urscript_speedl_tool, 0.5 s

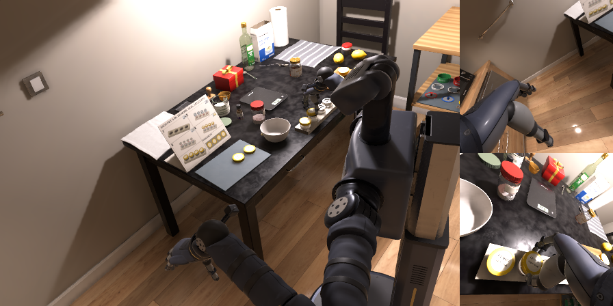R 234 1055 1607, 6 99 -12, -48 13 87, 48, tips 15 15 124, 24 78 125, 6 78 125, -10 43 56, -22 42 51. L -217 847 621, 0 100 0, 85 0 -53, 96, tips 15 12 123, 21 -106 124, 4 -106 125, -13 -107 122, -28 -104 102. Base. Camera 1875, -9 61 78, 99 15 0

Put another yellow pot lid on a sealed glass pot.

speedl(in_tool([0.000, -0.012, 0.012, -0.10, 0.01, 0.01]), a=5) # right
rq_move(167) # right
set_thumb([0.000, 0.000, 0.000]) # right
set_index([0.000, 0.000, 0.000]) # right
set_middle([0.000, 0.000, 0.000]) # right
set_ring([0.000, 0.000, 0.000]) # right
set_little([0.000, 0.000, 0.000]) # right
speedl(in_tool([0.000, 0.000, 0.000, 0.00, 0.00, 0.00]), a=5) # left
rq_move(0) # left
set_thumb([0.000, 0.000, 0.000]) # left
set_index([0.000, 0.000, 0.000]) # left
set_middle([0.000, 0.000, 0.000]) # left
set_ring([0.000, 0.000, 0.000]) # left
set_little([0.000, 0.000, 0.000]) # left
set_base([0.000, 0.000, 0.000])
